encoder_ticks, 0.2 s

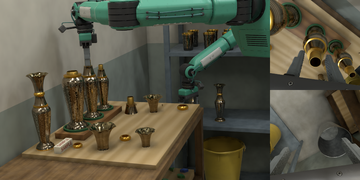R joints 64 26 -105 82 -112 62 -116, 561 -127 747, 0 0 -100, 0 100 0, 110. L joints 92 61 -92 85 91 -91 -110, 631 466 1099, 0 1 -100, 73 -68 -1, 44. Torso joints 740. Base. Camera -692 1599 1394, 67 -71 -24, -74 -67 -6
2778,2349,858,2981,774,2754,726,110,3097,2747,1005,3013,3080,1018,800,44,740,0,0,2048

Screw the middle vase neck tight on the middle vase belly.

2779,2350,859,2983,774,2755,727,110,3099,2748,1005,3016,3077,1017,1111,44,738,0,0,2048
